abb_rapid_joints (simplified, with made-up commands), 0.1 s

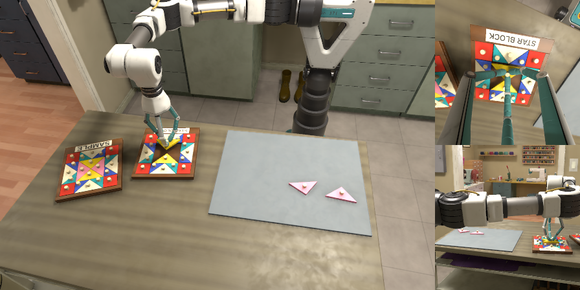R joints 106 74 -96 81 -88 94 107, 529 -495 49, -1 0 -100, 18 98 0, 7, tips 0 -10 199, 9 5 199, -9 5 199. Torso joints 288. Base. Camera 1143 -126 758, -65 -21 -73, -23 97 -7
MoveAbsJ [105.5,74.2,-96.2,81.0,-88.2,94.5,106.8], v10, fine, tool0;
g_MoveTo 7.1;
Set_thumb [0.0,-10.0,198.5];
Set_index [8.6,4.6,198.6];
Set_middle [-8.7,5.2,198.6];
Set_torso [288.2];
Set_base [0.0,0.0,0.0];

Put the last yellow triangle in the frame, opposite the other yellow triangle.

MoveAbsJ [104.4,74.4,-96.5,81.2,-88.3,93.1,107.7], v60, fine, tool0;
g_MoveTo 0.0;
Set_thumb [0.0,-5.2,196.8];
Set_index [0.8,0.7,195.8];
Set_middle [-1.0,1.2,195.8];
